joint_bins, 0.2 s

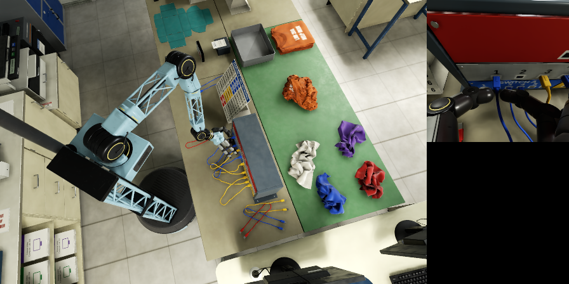R joints 9 83 -19 116 17 -55 121, 553 -374 116, 46 -58 -67, -77 -63 1, 10, tips 0 -19 158, 30 127 155, 0 14 160, -30 126 155. Torso joints 865. Camera -26 -639 1659, 30 22 -93, 48 -88 -5

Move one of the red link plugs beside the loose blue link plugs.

127 123 130 143 132 120 131 36 128 125 128 128 128 128 128 132 128 128 127 129 128
